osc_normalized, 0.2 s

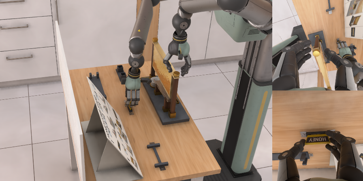R 568 -36 51, 12 0 -99, 0 100 0, 66, tips 0 -43 145, 23 31 147, 0 41 147, -23 30 147. L 402 141 324, -1 1 -100, 94 -35 -1, 37, tips 0 28 145, 23 -26 147, 0 -26 146, -23 -26 146. Base. Camera 987 1497 1266, -23 -78 -59, -96 26 3

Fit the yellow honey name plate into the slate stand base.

[-0.056, 0.014, 0.220, 0.000, 0.000, 0.000, 0.19, 0.000, -0.009, 0.000, 0.000, 0.008, -0.001, 0.000, 0.000, 0.000, 0.000, 0.008, -0.001, 0.005, 0.040, 0.008, -0.009, -0.009, -0.002, 0.42, 0.000, 0.000, 0.000, 0.000, 0.000, 0.000, 0.000, 0.000, 0.000, 0.000, 0.000, 0.000, 0.000, 0.000, 0.000]
